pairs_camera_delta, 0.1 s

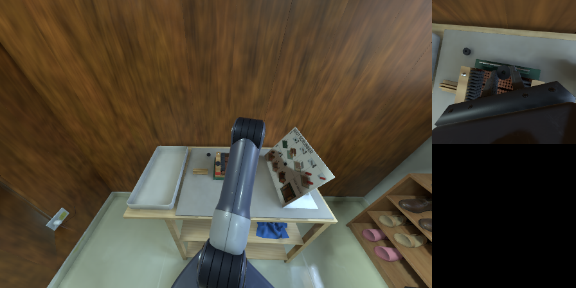R 138 22 976, -21 37 90, 92 -24 31, 29. Base. Camera 1566, 0 -79 -61

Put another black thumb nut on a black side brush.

position x=+49 y=+7 z=-15 rotation rx=+0.0 ry=+1.2 rz=+0.9 grip=-28 | base forward=+0 left=+0 turn_left=+0.0
